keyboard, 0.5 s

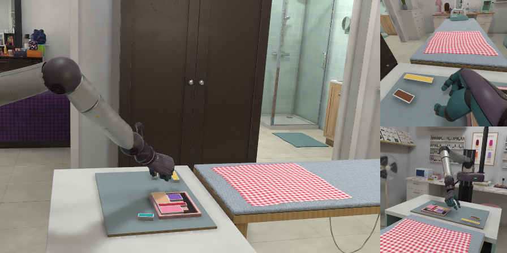R -74 536 1495, -10 78 62, 99 0 15, 20, tips 15 22 124, 15 71 125, 6 43 74, -10 40 65, -21 39 59. Base. Camera 604, 1 23 97, 100 -6 0

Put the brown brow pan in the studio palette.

> a25 f11 w109 k2 e4 l1 thumb 0 -3 0 index 0 4 0 middle 0 0 1 ring 0 0 1 little 0 0 1
